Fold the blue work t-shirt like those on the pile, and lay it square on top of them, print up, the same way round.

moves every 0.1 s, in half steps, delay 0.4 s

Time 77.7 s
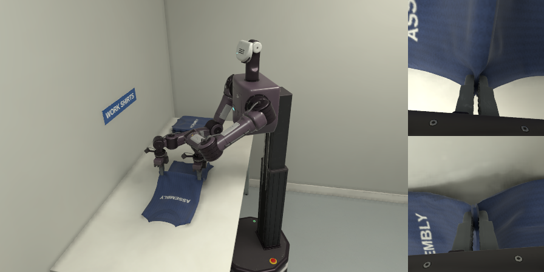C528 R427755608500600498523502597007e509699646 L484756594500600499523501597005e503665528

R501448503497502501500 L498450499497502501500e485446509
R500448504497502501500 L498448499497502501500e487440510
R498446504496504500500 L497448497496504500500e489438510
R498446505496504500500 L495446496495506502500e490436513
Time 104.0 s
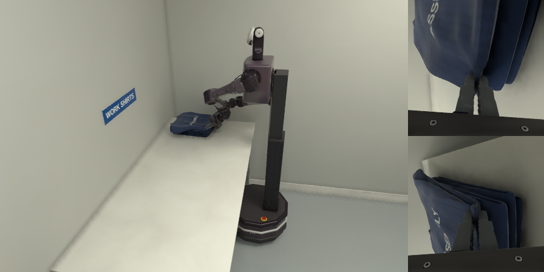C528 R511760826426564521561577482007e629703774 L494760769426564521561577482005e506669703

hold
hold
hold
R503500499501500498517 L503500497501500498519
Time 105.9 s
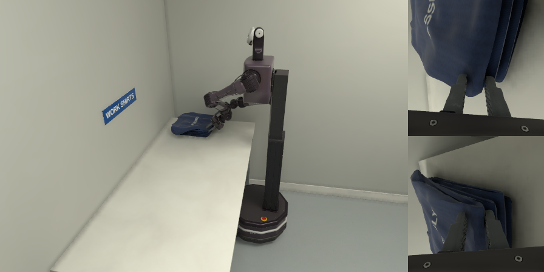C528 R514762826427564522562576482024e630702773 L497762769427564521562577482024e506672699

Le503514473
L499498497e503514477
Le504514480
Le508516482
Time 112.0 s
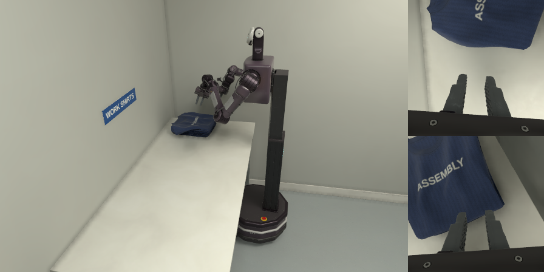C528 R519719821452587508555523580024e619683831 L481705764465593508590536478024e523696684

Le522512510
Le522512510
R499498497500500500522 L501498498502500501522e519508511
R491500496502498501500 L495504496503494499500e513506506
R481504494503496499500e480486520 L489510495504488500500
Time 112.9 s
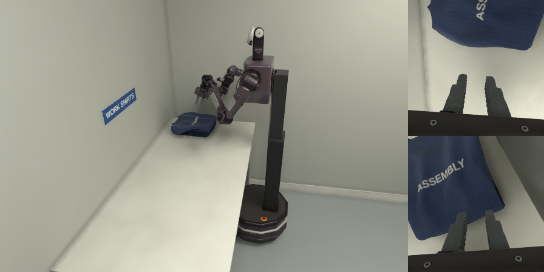C528 R517719820452587508554523581024e618683832 L480706764465593508591536481024e528699686

R503500499500500500500 L506496501500504500500
hold
hold
hold
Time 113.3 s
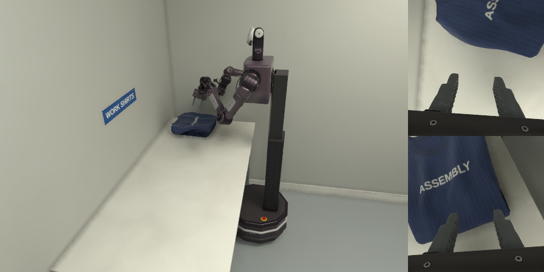C528 R512721819452587508552521583046e613677838 L476709763464593508593537496046e528699685

hold
B500501499
B500508499
B500522500
L500498491500500500500 B500537500
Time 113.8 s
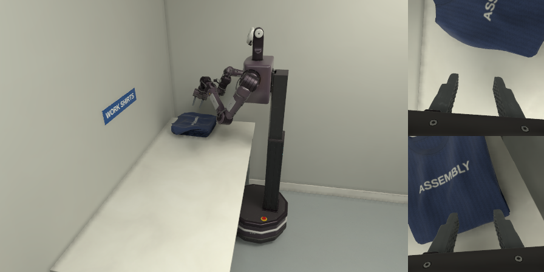C528 R512721820452588508552521583046e613678838 L477708763464593509593536492046e528699685

L497498483 B500549500
B500555500
B500555500
B501550500
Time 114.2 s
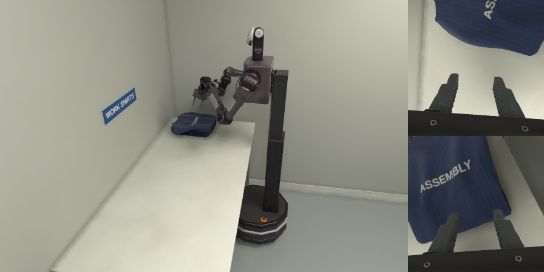C528 R512722817452587508552521583046e612678834 L477708761464593508593537492046e527699681

B501541500
B500528500
B500512500
hold
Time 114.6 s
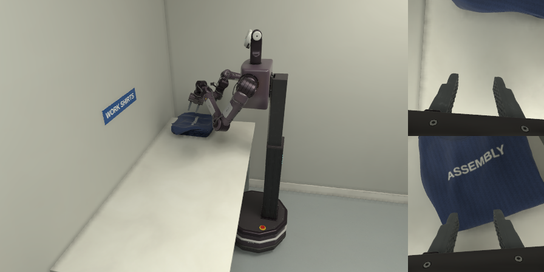C528 R504721792452587509552520583046e605678812 L469708736464593509593536492046e520699659

hold
hold
hold
hold
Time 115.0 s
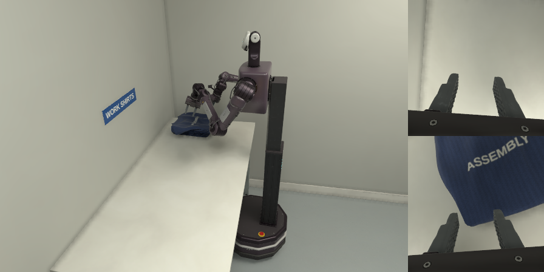C528 R500721780452588509552520583046e602678799 L465708724464593509593536492046e516699647

hold
hold
hold
hold
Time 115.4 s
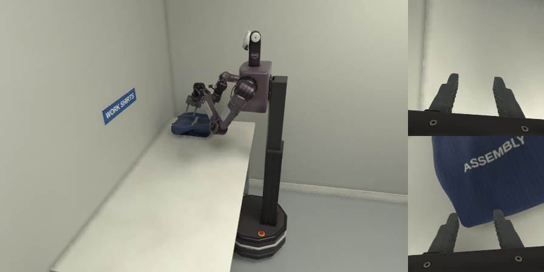C528 R501722783452588508552521583046e602678800 L466708726464593508593536492046e516699647

L498498499
L488498497503496503500
L475504498506488507500
L461510500510478507500
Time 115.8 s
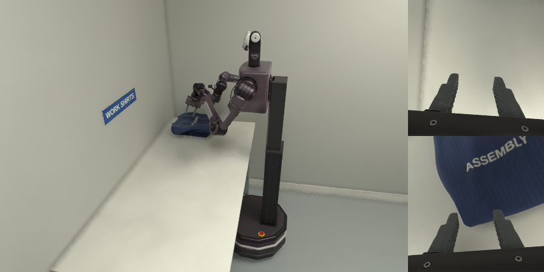C528 R501721781452587508552521583046e602678799 L466708725464593508593536492046e516699647

R502498496 L446514502514472508500e492494503
L436518502517466510500e490494502
L432522500522458510500e488492501
L437530494522454505500
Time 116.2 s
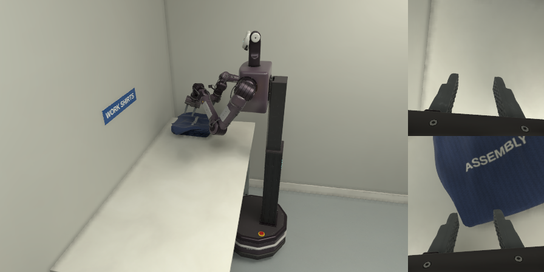C528 R501721782452587508552521583046e602678799 L463709726462592508592539497046e515699647

L445538491522452499500
L448544488523448497500
L451546487525446498500e490492507
L455550484526446496500e490492502
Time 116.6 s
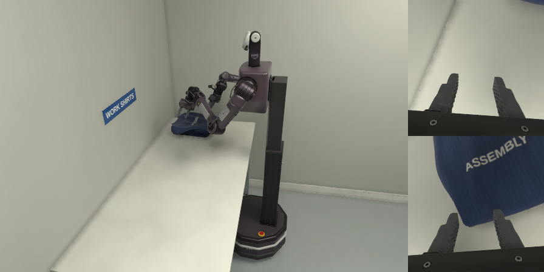C528 R501721781452588508552521583046e602678799 L449713727454588508586543526046e513697646

L460552482527448494500e491492505
L465550485527450494500e492492508
L470548484524452495500e490492507
L476544485522456495500e490492507
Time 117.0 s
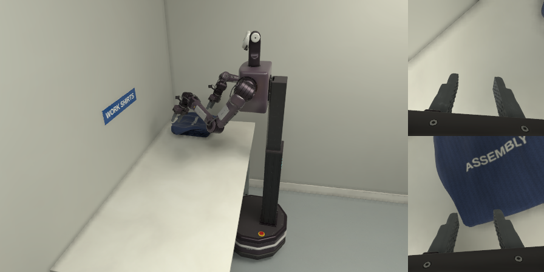C528 R501721781452587508552521583046e602678799 L437723725452588505569534564046e511696648

L481538485520462494500e493492506
L486534487518468495500e495494506
L492528488515472496500e496494505
L495518491511480496500e496494505
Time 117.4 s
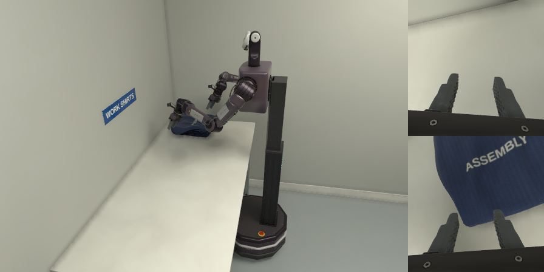C528 R501721781452588508552521583046e602678799 L428735722454589503540517590046e509694648

L496510494505488498500e496494505
L500504496503496499500e497496503
hold
hold
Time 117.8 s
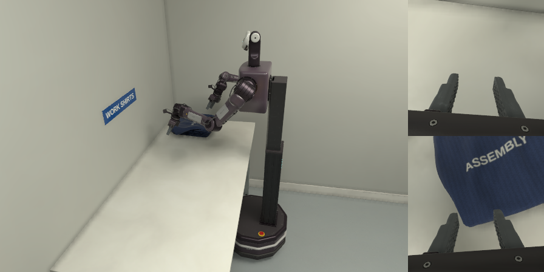C528 R501721781452588508552521583046e602678799 L425743720457590504515503599046e508693649

hold
hold
hold
L500498496
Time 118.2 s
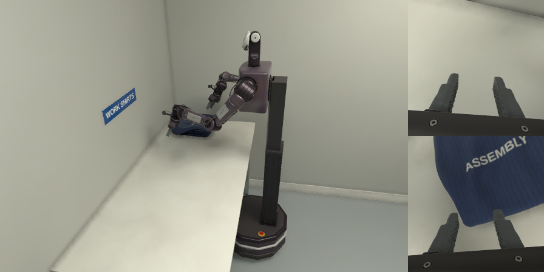C528 R501721781452587508552521583046e602678799 L424744719458591504510500599046e508693649

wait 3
R498498499
R490496502501500503500
R477496507501500507500
R463496514502500510500e486524487
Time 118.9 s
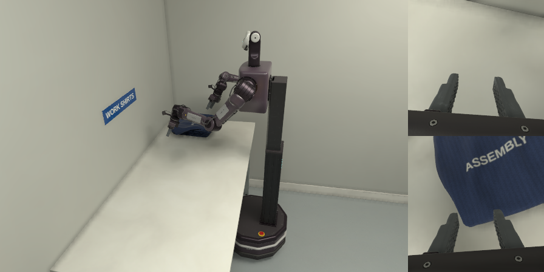C528 R501721781452588508552521583046e602678799 L424744719458591504510500599046e508693649

R449494521503498512500e477534479
R438494527503498512500e470536478
R428494534504500515500e464538473
R421496539507500514500e457542468
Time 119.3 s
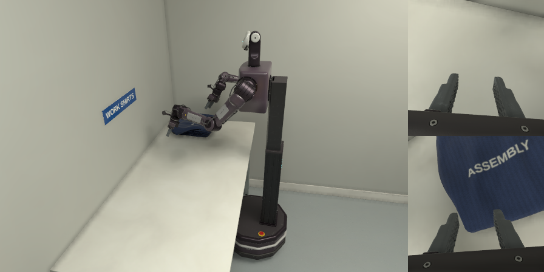C528 R497721783449586509551522583046e601678799 L424744719458591504510500599046e508693649

R418500542510500513500e450542465
R417506540510500511500e444542460
R417514535512500508500e437540454
R418520527512500503500e432536452
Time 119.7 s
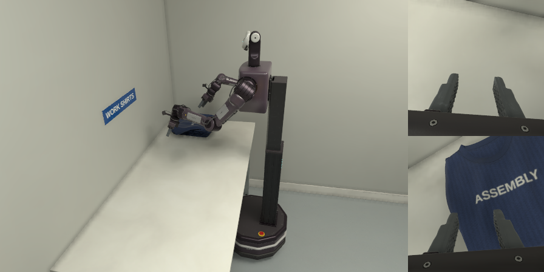C528 R482720790441580510548525584046e595686794 L424744719458591504510500599046e508693649

R421528515512496499500e426530450
R425534502510494493500e423522446
R429538483509490489500e420514444
R434540466508486486500e421506445
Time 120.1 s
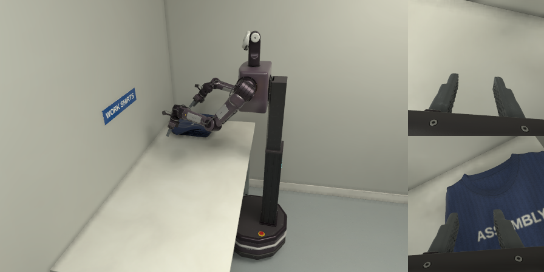C528 R463723799436575516547521586046e583695785 L424744719458591504510500599046e508693649

R439542451507482484500e423498446
R445538441505480483500e427492448
R452532431505478483500e432488450
R459526425505476483500e439484455
